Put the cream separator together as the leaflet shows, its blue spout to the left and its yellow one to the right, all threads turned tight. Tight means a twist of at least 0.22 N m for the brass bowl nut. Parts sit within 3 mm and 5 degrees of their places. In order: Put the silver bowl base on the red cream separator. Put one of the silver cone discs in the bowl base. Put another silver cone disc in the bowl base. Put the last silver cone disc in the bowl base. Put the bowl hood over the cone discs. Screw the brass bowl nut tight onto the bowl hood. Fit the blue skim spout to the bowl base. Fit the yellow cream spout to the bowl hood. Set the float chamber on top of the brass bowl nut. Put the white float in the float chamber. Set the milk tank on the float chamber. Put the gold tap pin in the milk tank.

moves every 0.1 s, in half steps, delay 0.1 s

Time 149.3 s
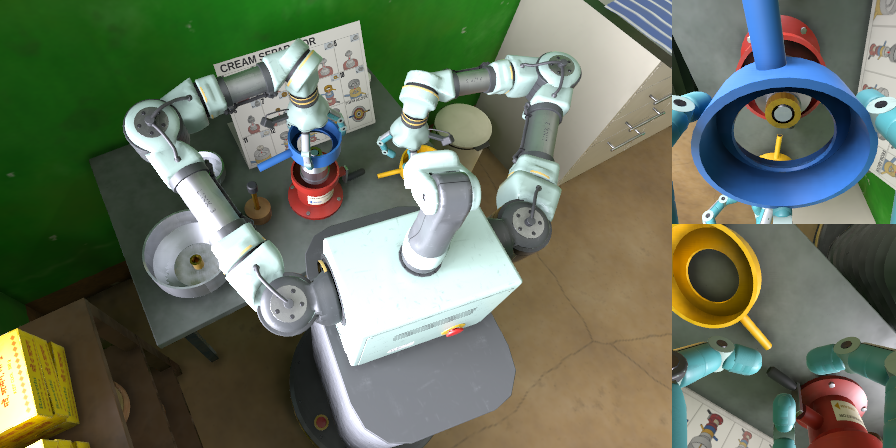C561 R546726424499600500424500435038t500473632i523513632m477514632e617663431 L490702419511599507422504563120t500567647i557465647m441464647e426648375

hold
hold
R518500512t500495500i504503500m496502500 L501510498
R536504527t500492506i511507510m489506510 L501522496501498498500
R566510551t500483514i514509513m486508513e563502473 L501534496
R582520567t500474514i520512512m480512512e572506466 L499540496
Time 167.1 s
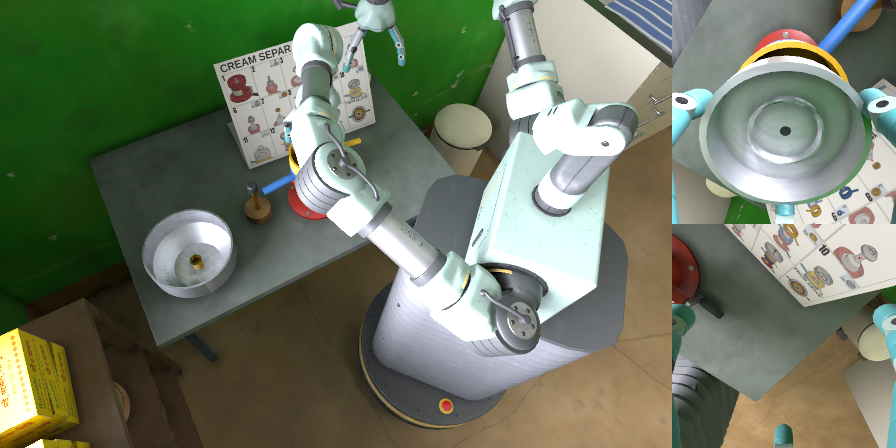C561 R524689479500600500575500566142t500419647i570541647m430540647e594638485 L493698421500600500402500481119t500568647i558467647m441467647e501643350

L488518485t498476501
L491528488t498476501
L496532493t498476501
L498530494t498476501
L501524496t498476501
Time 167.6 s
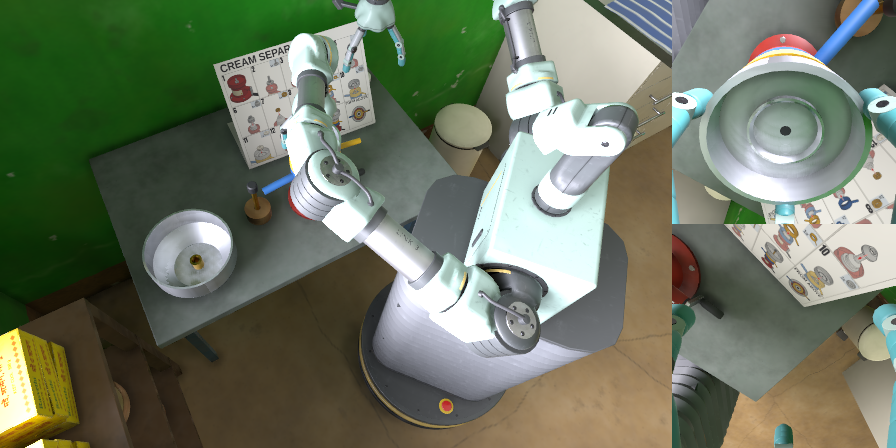C561 R524689479500600500575500566142t500419647i570541647m430540647e594638485 L491702419500600500402500481119t500569647i558468647m442467648e498645349

L503520495t498476501
Lt498476501
Lt498476501
L501500498t498476501
Lt498476500
Lt498476500
Lt498475500
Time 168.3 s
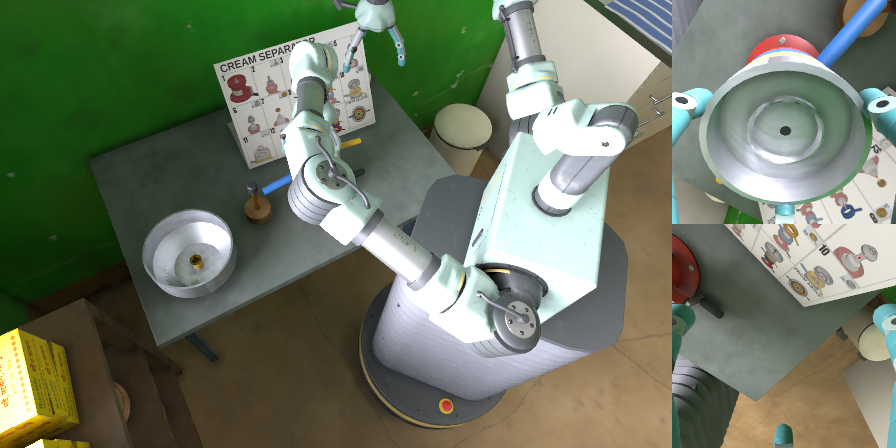C561 R524689479500600500575500566142t500419647i570541647m430540647e594638485 L491706419500600500402500481119t500569647i558468647m442468648e497648349

R501492498t500505500i495497500m505497500 Lt499483502i482512501m521514501
R501474498500504500500t500512500i490494500m511494500 Lt500496501i496503501m505503501
R501452498500510500500 Lt500501500i501499500m499499500
R502422499501518502500t500509499i491495499m510495499 L501496496t500502500i502499500m498499500
R502400501501522502500t500506500i491495500m510495500 L503494495t500503500i502498500m497499500
R504384505501526502500t500505500i491495500m510494500 L503488495t500505500i504497500m495498500
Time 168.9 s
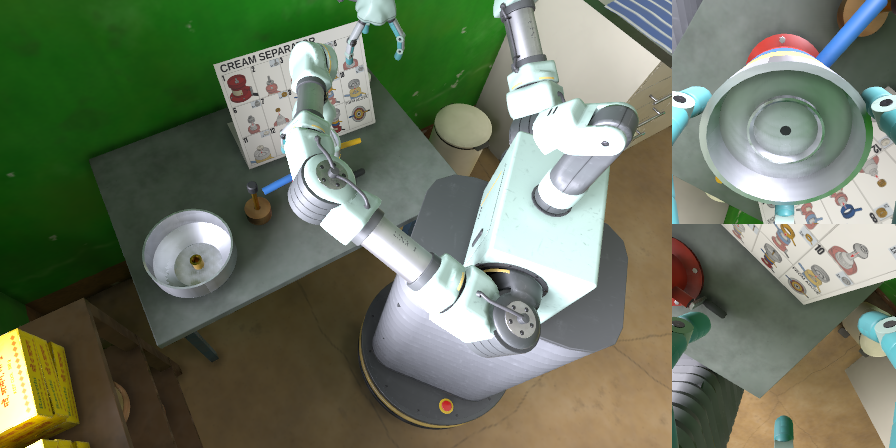C561 R524683479500600499578501563120t500432647i559534647m442534647e594635483 L491706419500600500402500481124t500571647i560467647m440466647e497648349

R503378510501526502500t500505500i490494500m511494500 L503478495t500508500i507495500m491495500
R503376518501528502500t500507500i490494500m510494500 L500462494t500506500m494496500
R503384528501528502500t500508500i490494500m510494500 L493450483t500503500i504497500
R506402544501526502500t500508500i490494500m510494497 L479444454
R506430559501524502500t500508500i490494496m510494493 L461446424m500499499
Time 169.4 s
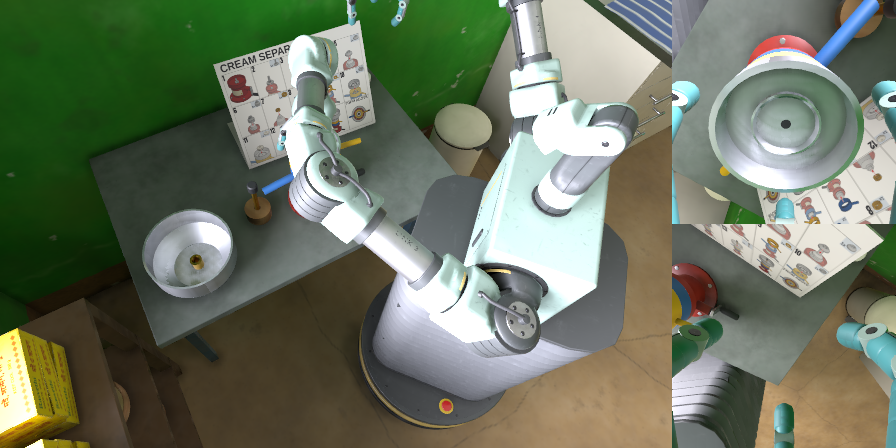C561 R524660483498600500588502548091t500441647i545526647m457525647e592623475 L490701418500600500402500481142t500580647i568461647m431461647e498645348

R507468573501524502500t500508499i490494491m510494489 L447454396
R506508583501524502500t500509500i489494487m511494489 L439462382
R507544587501526502500t500512495i490494489m504498494e479546529 L437468374
R507570587501526502500t500512491i496498494m504498496e486560539 L436474372500500500500
R510584582501528502500t500512489i497498498m503498499e492566546 L436476370
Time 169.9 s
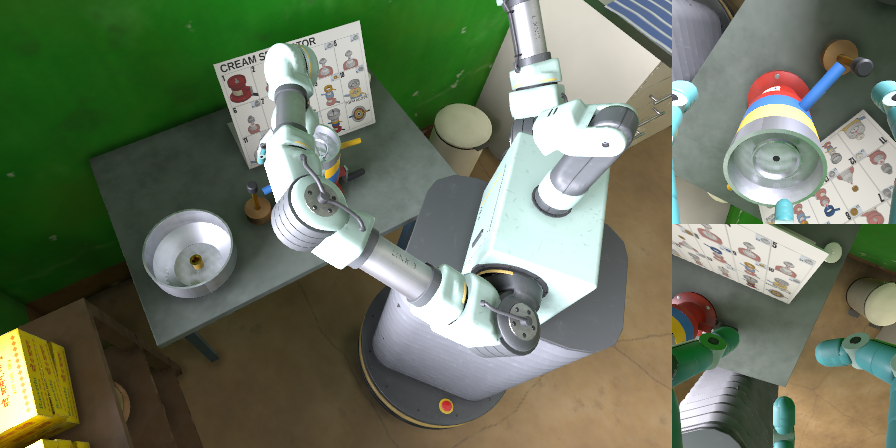C561 R525654497497600499595503532057t500455646i528516635m472516634e588621473 L480693400500600500402500481142t500580647i569461647m432461646e492639330

R509592578502528501500t500511491m503498499 L435478368
R509596570502528501500t500507499i495497498m503498498 L433480367
R508600566502528501500t500496503i499500500m501499500 L433482367
R507602562501528502500t500498500 L433484369500500500500
R506604559501528502500t500501496i501501501 L433486369
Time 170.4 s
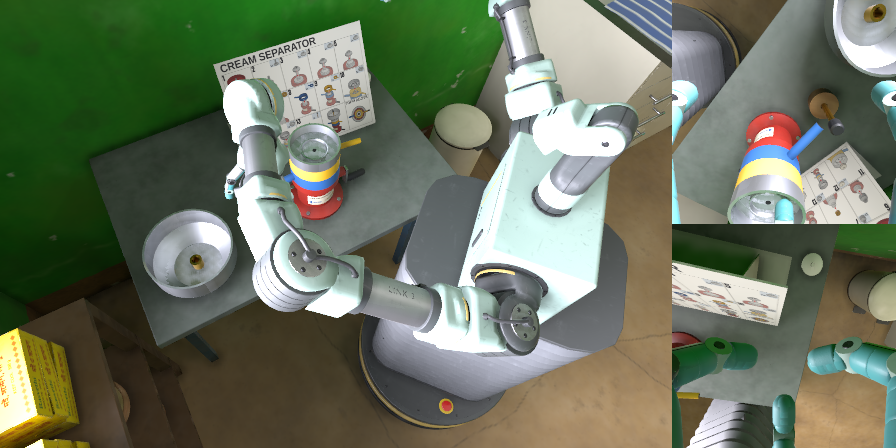C561 R526673514496600500599504513042t500469637i524514632m476514632e589634482 L467689374500600500402500481142t500580647i569461647m431460646e489636306

R506606554501528502500t500505495 L433486369
R505608550503528503500t500504497i494496497m506497497 L433488369
R506610546503528503500t500498500i500499500m500501500 L433490369
R505612542503528503500t500501500i501500500m499501500 L436494372500500500500
R506614536501528502500 L440502379
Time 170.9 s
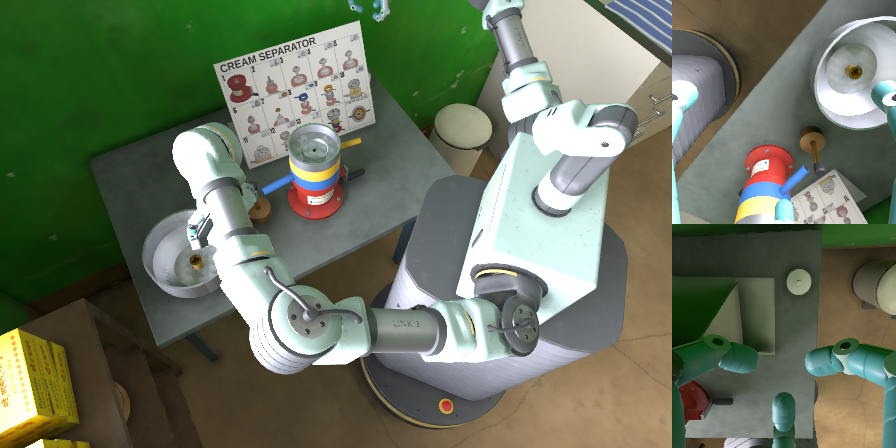C561 R527698526495600502600505492038t500470633i522513632m478513632e589650488 L452686345500600501402500481142t500580647i569461647m431460646e490636284

R505616532501528502500 L449506396
R503616528501528502500 L466512426
R504616524503528503500 L480512456
R503618520503528503500 L492508477
R504618515503528503500
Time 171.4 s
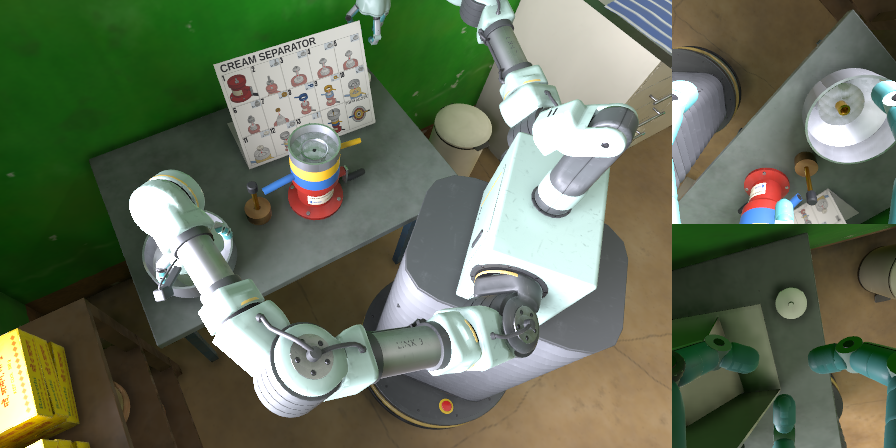C561 R527722533495600503596506472041t500471633i525514632m476514632e589663491 L444688329500600501402500481142t500580647i569461647m431460646e492638276

R503618512501528502500
R504612507501526502500
R503594503502522501500
R502574501502518501500
R502546499
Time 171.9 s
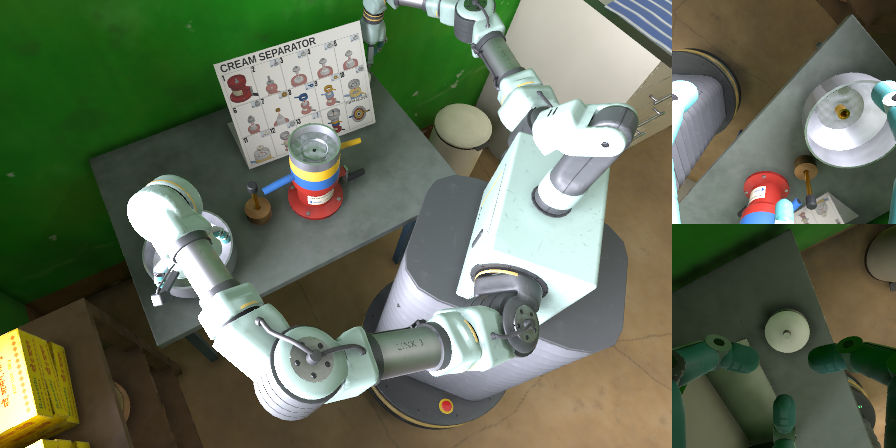C561 R527743535495600505590507457041t500471633i525514632m476514632e588673492 L444688328500600500402500481142t500580647i569461647m431460646e492638276

R501526498 L501498498
hold
hold
R501498498
hold
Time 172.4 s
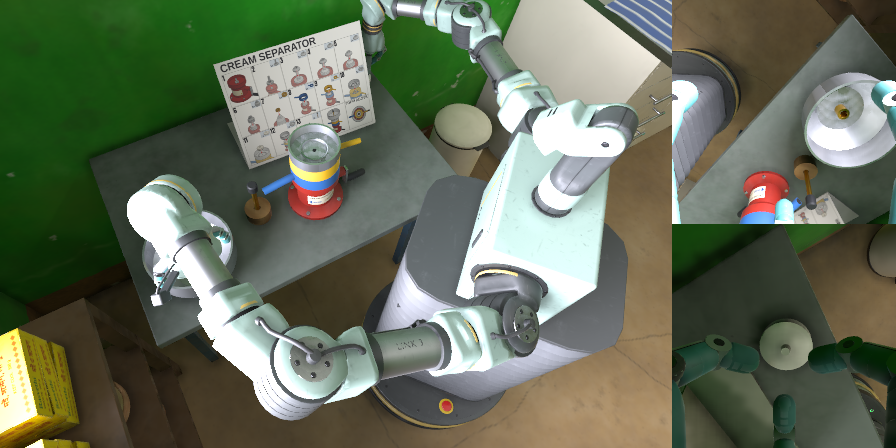C561 R527750536494600506588508453041t500471633i525514632m476514632e587676492 L443688328500600500402500481142t500580647i569461647m431460646e492638276

hold
R503508495t500502500i499500500m501499500 Lt500498500m502501500
R503522495501500502500t500505500i496498500m504497500 Lt500489500i492504499m509505500
R503536495t500505500 Lt500488500i490505500m511506500
R501542498t500504500i496498500m504498500 Lt500490500i491505500m510506500
R501538498t500503500i496498500m504498500 Lt500494500i491505500m510506500
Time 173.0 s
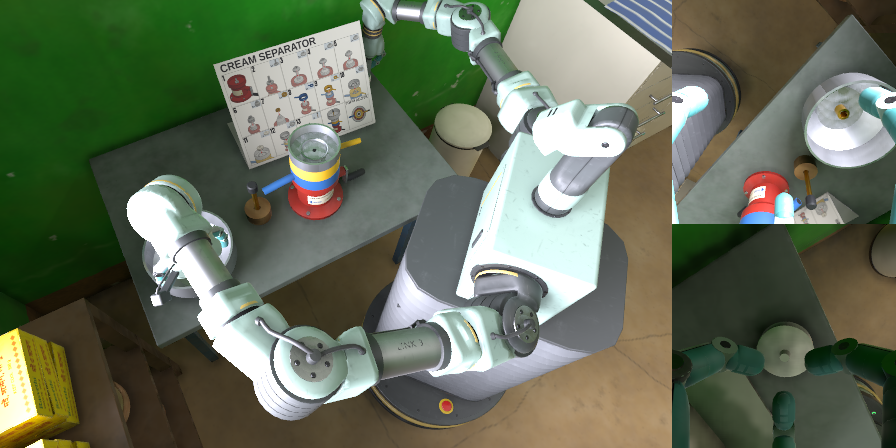C561 R527754535494600506588508453033t500476633i521512632m479512632e587678492 L443689328500600500402500481122t500569647i560465647m441466647e492638276

R501530498t500503500i496498500m504498500 Lt500495500i491505500m510506500
R501516496t500503500i496498500m504498500 Lt500495500i491505500m510506500
R501506496t500503500i496498500m504498500 Lt500494500i491505500m510506500
Rt500504500i496498500m504498500 Lt500493500i491506500m510506500
Rt500504500i496498500m504498500 Lt500492500i490506500m504502500
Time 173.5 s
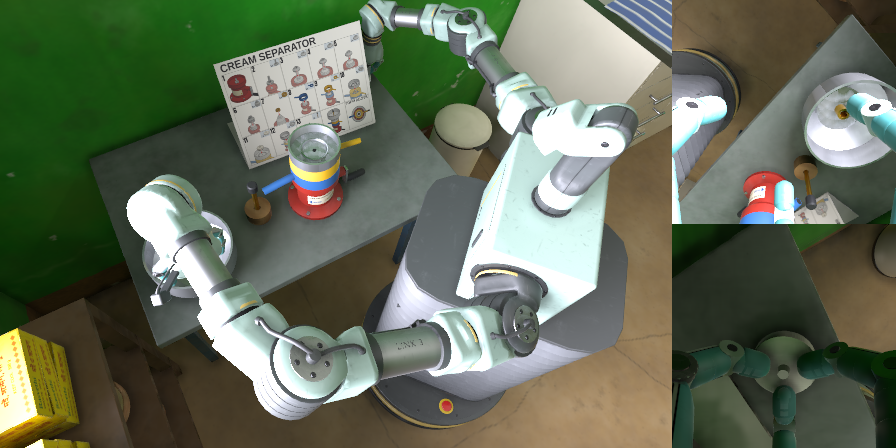C561 R527759535494600506588509453022t500480633i516510632m484509632e586681491 L443689328500600500402500481096t500560647i548472647m455474647e492638276

Rt500504500i496497500m504498500 Lt500492500i496502500m504502500
Rt500504499i496497500m504498500 Lt500491500i496502500
Rt500504499i496497500m504498500 Lt500492500i497501500
Rt500504500i496498500m504498501 Lt500500499i494503499m505503499
Rt500504500i496498500m504498500 Lt500497499i490506498m510506498
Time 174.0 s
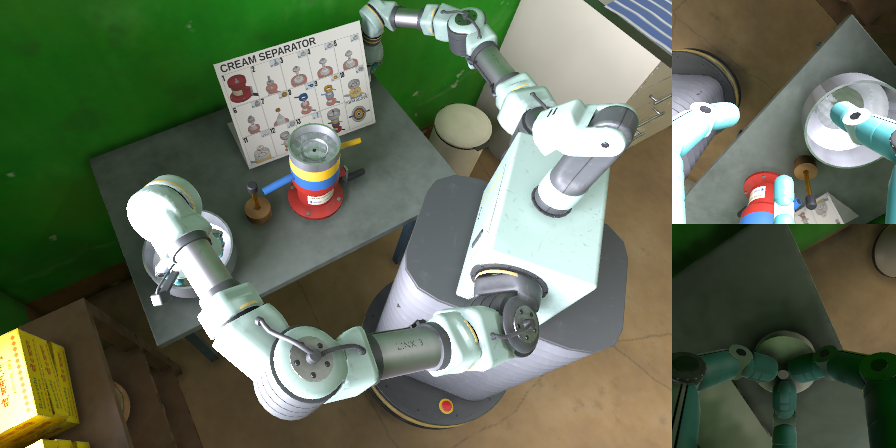C561 R527759535494600506588509453009t500487632i510506632m490506632e586681491 L443689328500600500402500481078t500547647i540477647m460477647e492638276

Rt500504500i496498500m504497500 Lt500498500i498501500m502501500
R501496498t500499500i500500499m502499500 Li503499501m497498501
R501494498t500502498i497498497m503498497 Li505497501
R501494498t500504496i493496494m506496494
R501490498t500505497i494496496m505497495
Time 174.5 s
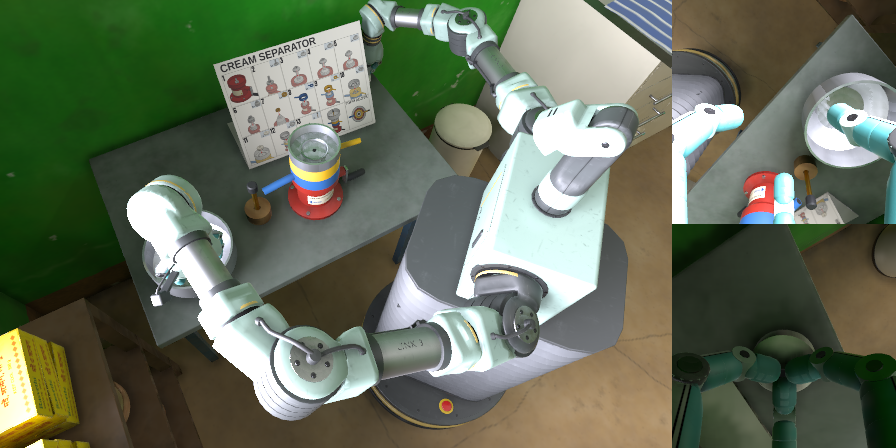C561 R527759535494600506588508453004t500489632i509505632m493505632e586681491 L443689328500600500402500481074t500546647i538478647m461478647e492638276

R501478498
R501460498i494497496
R501428498m505497497
R505400495
R512378482
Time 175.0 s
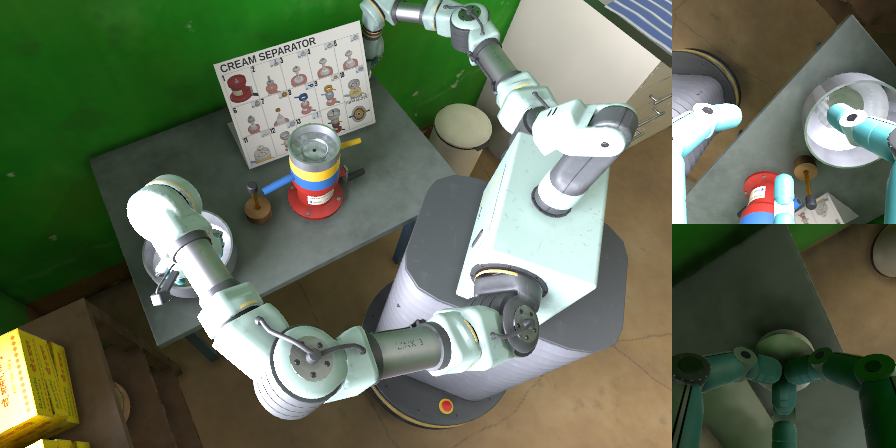C561 R527752536493600506588509453003t500489632i508505632m493504632e587679492 L443689328500600500402500481075t500546647i539477647m461477647e492638276

R521374463
R537390432
R553414405i494496495m506497495
R566444385t500505496i493495494m507496494
R570464375t500506496i492495494m508496494
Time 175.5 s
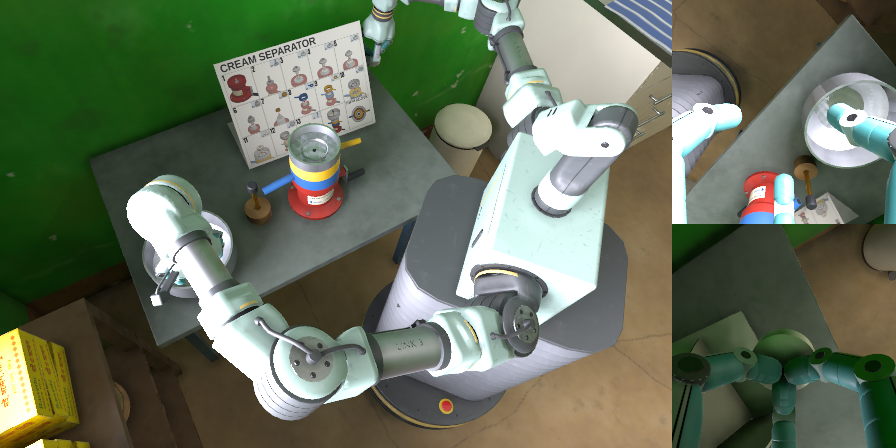C561 R533731525493600507588509453003t500489632i508505632m493504632e600667494 L443689328500600500402500481075t500546647i539477647m461477647e492638276

R570476369
R565474366
R549458368
R531434378
R503408398
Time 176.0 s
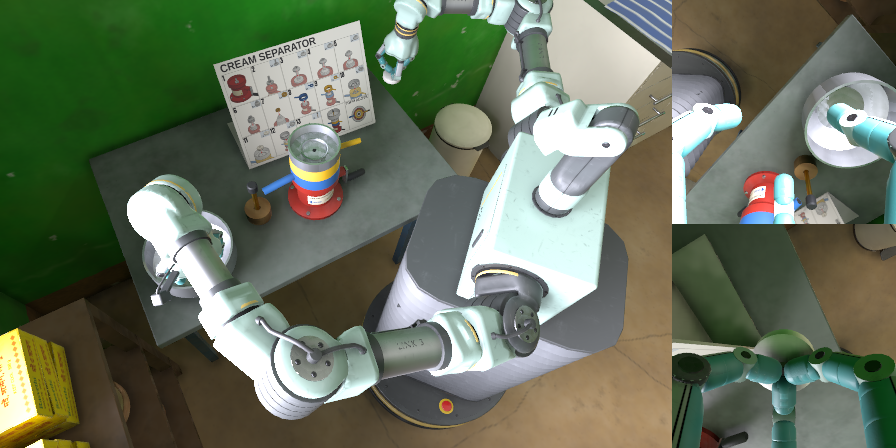C561 R546723497493600507588509453003t500489632i508505632m493504632e621668494 L444688328500600500402500481075t500546647i539477647m461477647e491638276

R480388420e460444496
R456374446
R442370464
R431372475
R424386479
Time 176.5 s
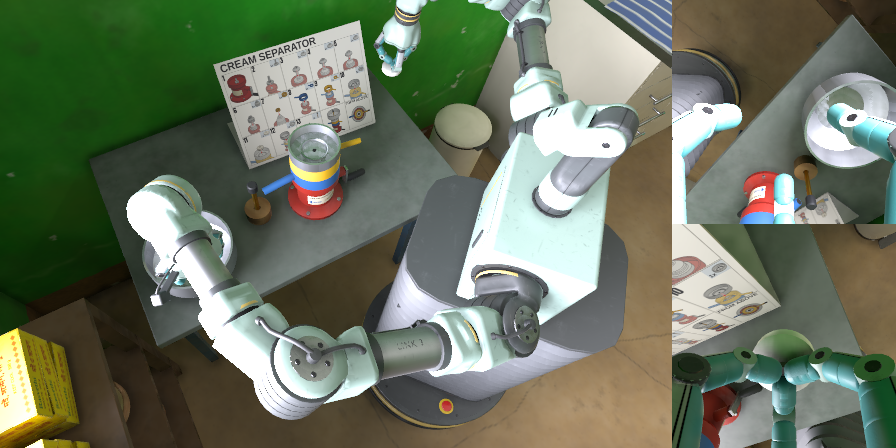C561 R540702487493600506588509453003t500489632i508505632m493504632e614659493 L443689328500600500402500481075t500546647i539477647m461477647e491639277

R421426476
R424474473
R438538469
R450586468
R466620468
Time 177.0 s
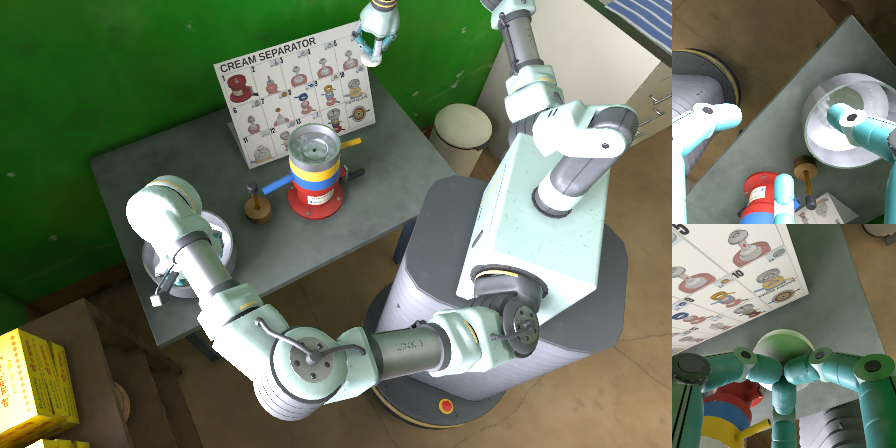C561 R525694482494600506588508453003t500489632i508505632m493504632e598649490 L443689328500600500402500481075t500546647i539477647m461477647e492638276

R477636469
R484640471
R488640472
R491626474
R492608477
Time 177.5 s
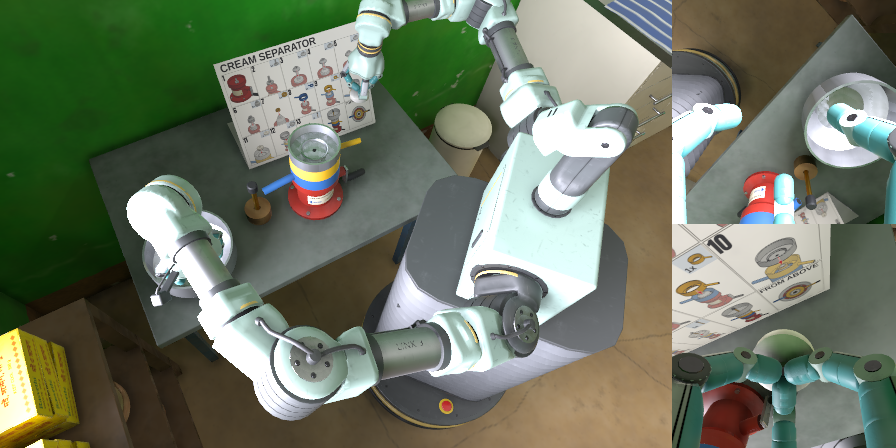C561 R520722476494600506588508453003t500489632i508505632m493504632e592661491 L443689328500600500402500481075t500546647i539477647m461477647e492638276

R495576483
R499546488
R500522494
hold
hold
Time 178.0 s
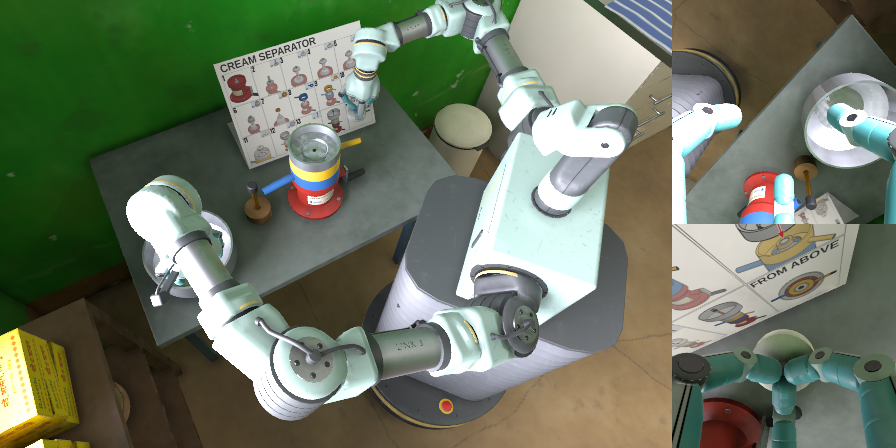C561 R519735473494600506588508453003t500489632i508505632m493504632e589669492 L443689328500600500402500481075t500546647i539477647m461477647e492638276

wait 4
Ri492494494m507496495 L504498501
hold
hold
L502498499
hold
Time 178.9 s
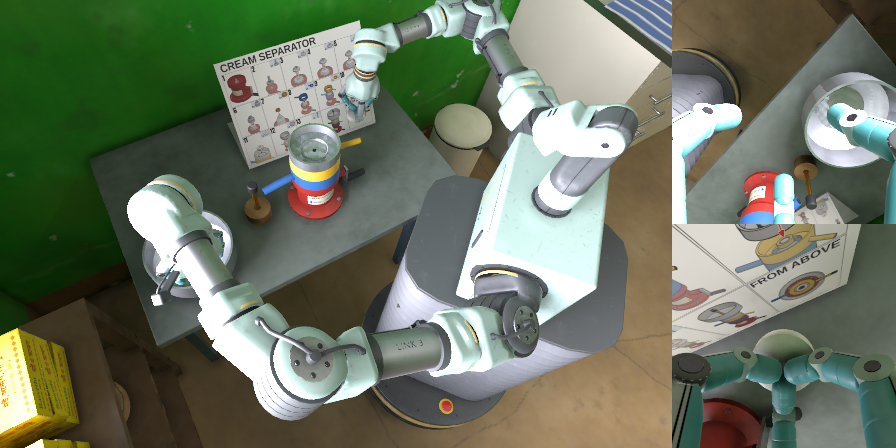C561 R519735473494600506588509453003t500489632i508504633m493504632e589669492 L444689328500600500402500481075t500546647i539477647m461477647e492638276

hold
B501501496
B502503483
B504505466
B506507450
B508509440
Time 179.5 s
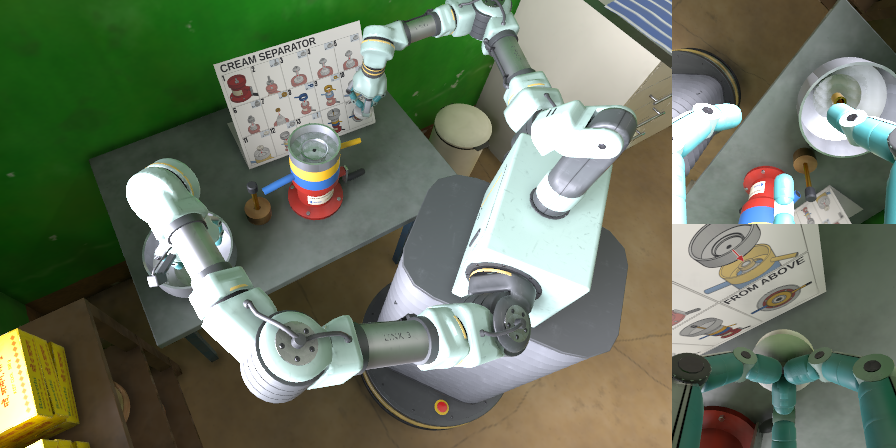C561 R526735478494600507584509447003t500489632i508504633m493504632e595669492 L441689338500600501401500488075t500546647i539477647m461477647e487639281

B509510435
B509509436
B507508443
B505506456
B504504472
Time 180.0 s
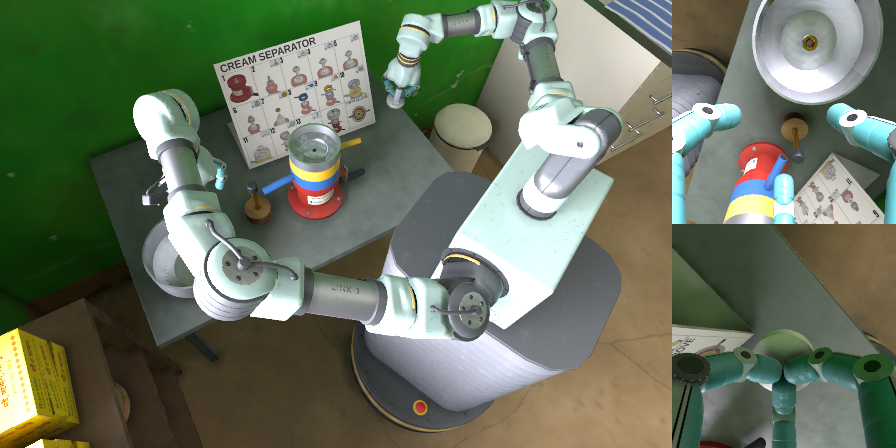C561 R550736489496600508570508429003t500489632i508504633m493504632e622669487 L436689371500600500400500510075t500546647i539477647m461477647e469638306

hold
hold
hold
hold
hold
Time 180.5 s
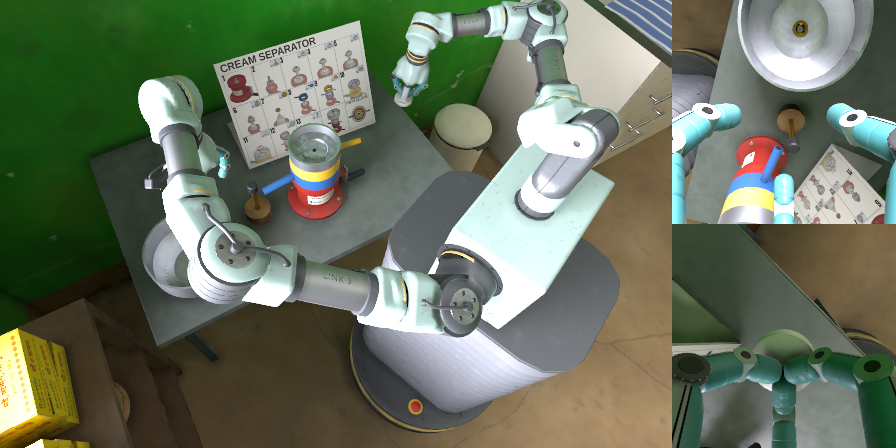C561 R554735490496600508568509427003t500489632i508504633m493504632e627669485 L437689376500600500401500513075t500546647i539477647m461477647e465638312

hold
R495476491 L490516492
R487454481 L477534483
R466430459 L459562472
R446418440 L445584465
R430416424 L438602461
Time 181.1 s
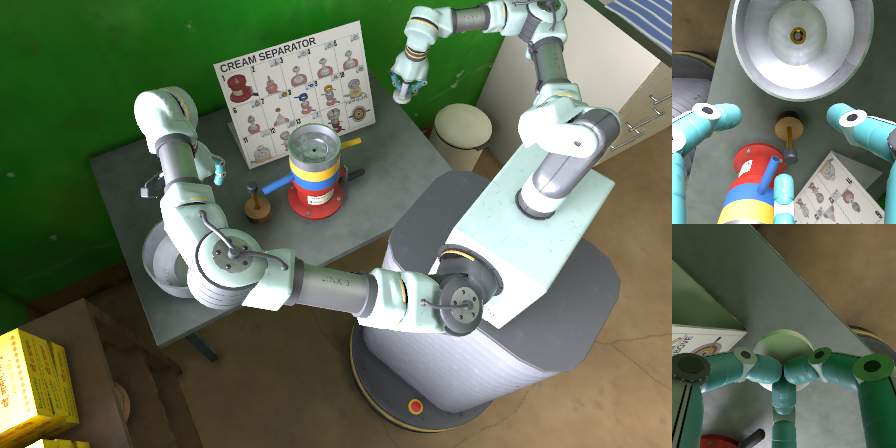C561 R551729486496600508568509427003t500489632i508504633m493504632e625667485 L433695374500600500401500513075t500546647i539477647m461477647e464641311

R420418412t500506495i493493493m507497495 L437610459
R417426407 L440614460
R416430405 L445614465
R416436403 L457606472
R413438401 L469592479
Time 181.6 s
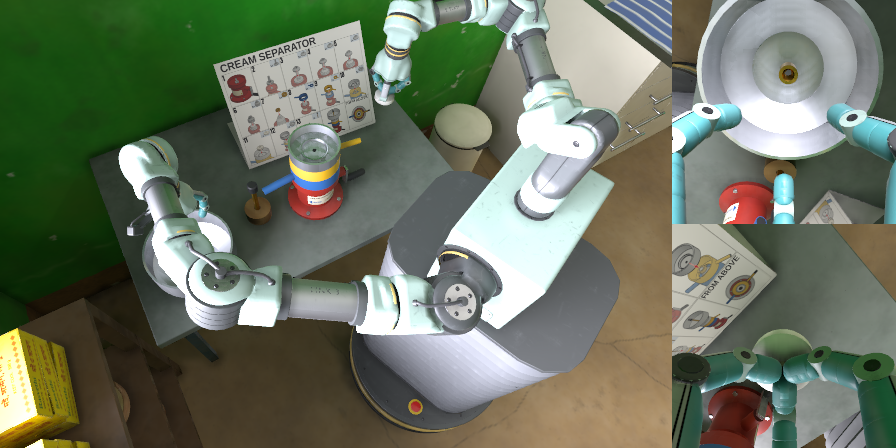C561 R535714469496600508568509427003t500489632i509504633m493504632e608658483 L420718366501600500401501513075t500546647i539477647m461477647e460654308

R413440401 L484566488
R413442399 L494540491
R413446399 L499518496
R413446399
R411450400
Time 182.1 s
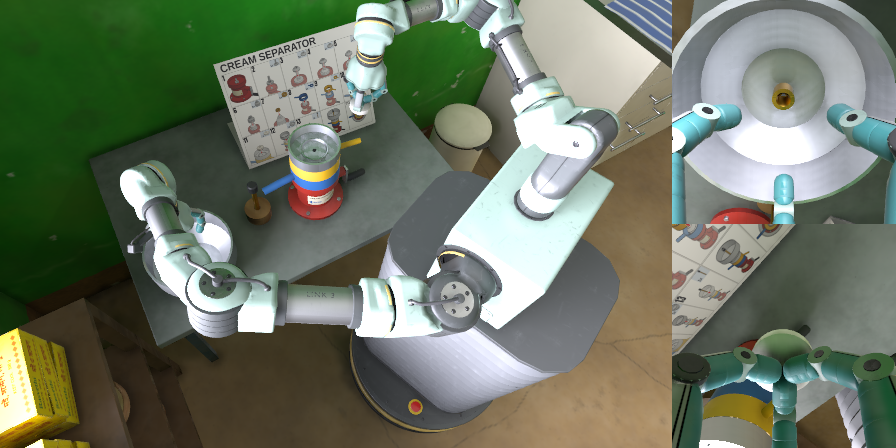C561 R517702449496600508568509427003t500489632i509504633m493504632e585649475 L417729364500600501401500513075t500546647i539477647m461477647e459662307

R410454398i492495493m506496496
R410460398
R410468398
R419484406
R430502419
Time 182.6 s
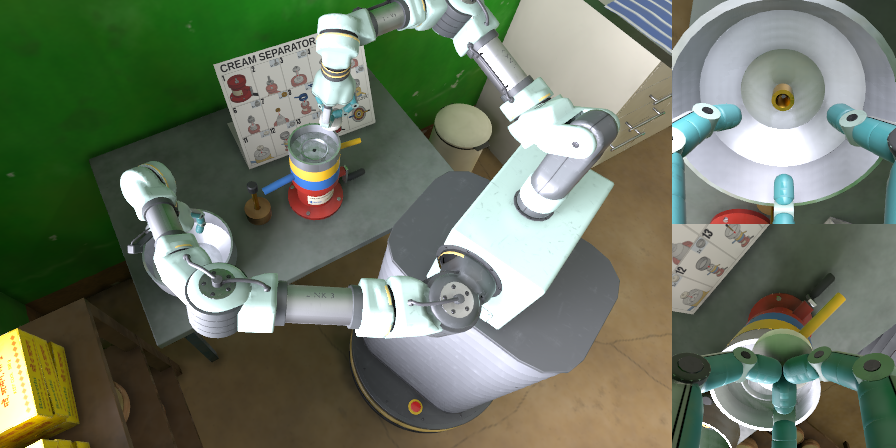C561 R497694426497600508568508427003t500489632i508504632m493504632e560642456 L416729364500600501401500513075t500546647i539477647m461477647e459662307

R452516445
R475520468
R491516488
hold
hold
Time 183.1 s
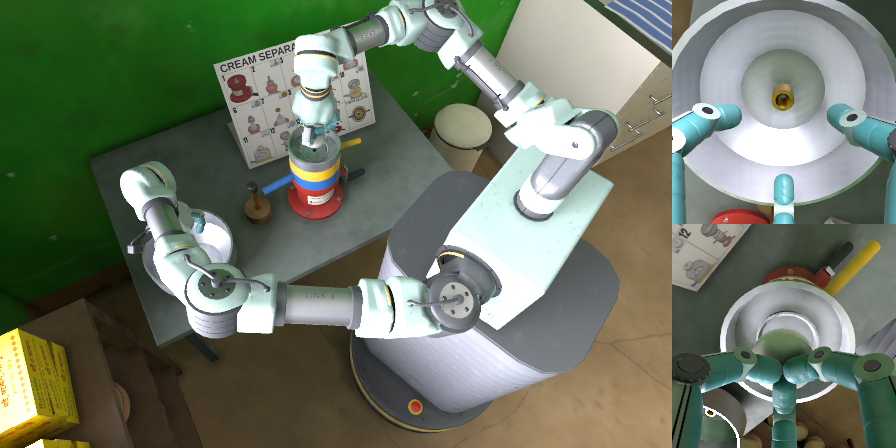C561 R490697419496600508568508427003t500489632i508504632m493504632e554644450 L417729364500600501401500513075t500546647i539477647m461477647e459662307

R504498499
hold
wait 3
R507498502 L506496500
L507496502
R505498503
